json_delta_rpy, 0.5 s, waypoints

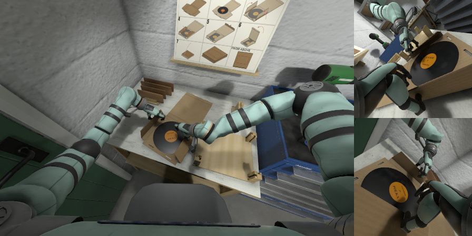R 414 -15 48, 11 11 -99, 69 71 15, 27, tips 13 12 90, 13 67 91, 5 37 63. L 501 120 48, -2 -15 -99, 13 98 -15, 27, tips 13 -12 91, 13 -67 92, 5 -37 62. Base. Head 1 49. Camera 111 2 594, 60 1 -80, 2 -100 0

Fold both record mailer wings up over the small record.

{"right": {"position": {"x": -3.1, "y": -0.4, "z": -5.8}, "rotation": {"roll": -2.1, "pitch": 2.6, "yaw": 1.6}, "thumb": {"thumb_x": 0.0, "thumb_y": -0.7, "thumb_z": -0.1}, "index": {"index_x": -0.2, "index_y": -0.2, "index_z": -0.1}, "middle": {"middle_x": 0.0, "middle_y": 0.0, "middle_z": -0.8}}, "left": {"position": {"x": -0.4, "y": -0.3, "z": 0.1}, "rotation": {"roll": -0.1, "pitch": 0.1, "yaw": 0.1}, "grip": 0.33, "thumb": {"thumb_x": 0.7, "thumb_y": -2.3, "thumb_z": -0.7}, "index": {"index_x": 0.0, "index_y": -0.2, "index_z": 0.0}, "middle": {"middle_x": 0.0, "middle_y": 0.0, "middle_z": -0.7}}, "base": {"forward": 0.1, "left": 0.2, "turn_left": 0.0}}
